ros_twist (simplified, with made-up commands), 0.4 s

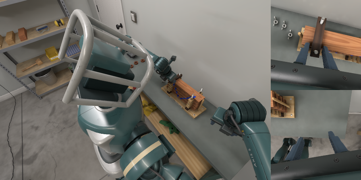R 375 -278 218, 25 7 -97, 26 -97 0, 64. L 458 96 148, 50 2 -87, 1 -100 -2, 34. Base. Camera 6 -294 750, 27 59 -76, 84 -53 -11

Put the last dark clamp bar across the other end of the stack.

right_twist: {linear: {x: 0.000, y: 0.000, z: 0.000}, angular: {x: 0.00, y: 0.00, z: 0.00}}
right_gripper: {position: 0.064}
left_twist: {linear: {x: 0.005, y: 0.022, z: 0.124}, angular: {x: 0.00, y: 0.00, z: 0.03}}
left_gripper: {position: 0.034}
cmd_vel: {linear: {x: 0.000, y: 0.000}, angular: {z: 0.000}}
